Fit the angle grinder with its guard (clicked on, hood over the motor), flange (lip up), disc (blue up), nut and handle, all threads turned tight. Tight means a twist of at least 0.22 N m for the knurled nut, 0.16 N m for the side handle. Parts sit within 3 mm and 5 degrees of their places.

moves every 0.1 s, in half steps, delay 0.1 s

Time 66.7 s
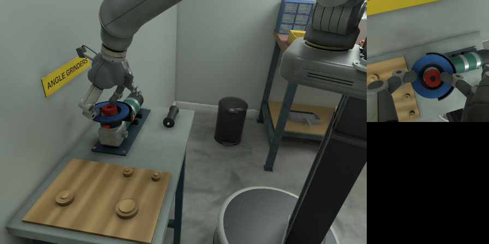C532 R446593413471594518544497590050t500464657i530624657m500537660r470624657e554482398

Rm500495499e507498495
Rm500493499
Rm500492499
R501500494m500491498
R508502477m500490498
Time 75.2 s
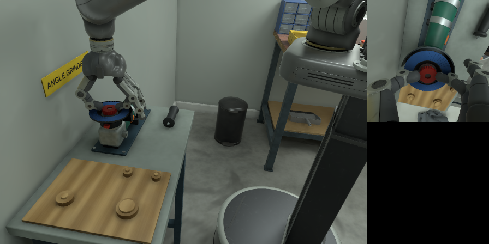C532 R450595415500600499600500508033t500471658i530594676m500527659r470595676e541487410

R500500500500500500500
hold
hold
hold
R500500500
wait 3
Rt500513494m500478490r500499501
R500502500t500507497m500489496
R500504498500502498500t500499500m500499500r500500499
Rt500498500m500501500r500500499
Rt500497500m500503500
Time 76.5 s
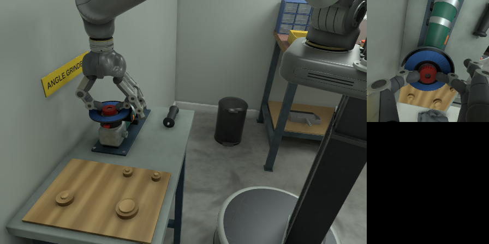C532 R450595415500600500600500508034t500470658i530594676m500527660r470594676e541487410

R500504498t500496500m500504500r500501500
Rt500493501i500510495m500506500r500509496
Rt500493501i500520489m500506500r500520490
Rt500496500m500503500r500518490
Rt500498500i500519488r500516489
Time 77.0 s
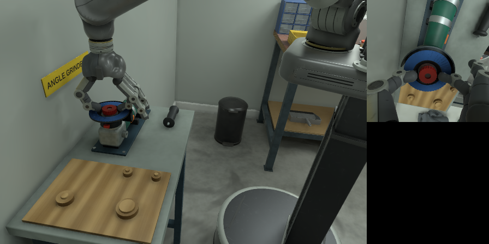C532 R450595415500600500600500508046t500464658i530603672m500534660r470603672e541488410

R500500500i500513491r500512491
Rt500501500i500509493r500510492
hold
Ri500502498
Rr500504497
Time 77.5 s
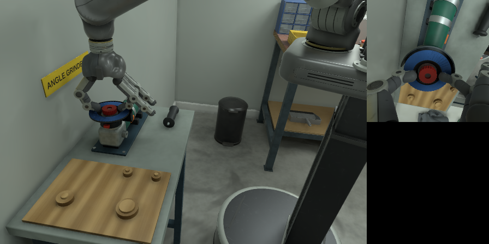C532 R450595415500600500600500508048t500463658i530623658m500535660r470622660e541488410

R500496500i500501499
R500488500r500503497
R504476501
R508462503
R517458505
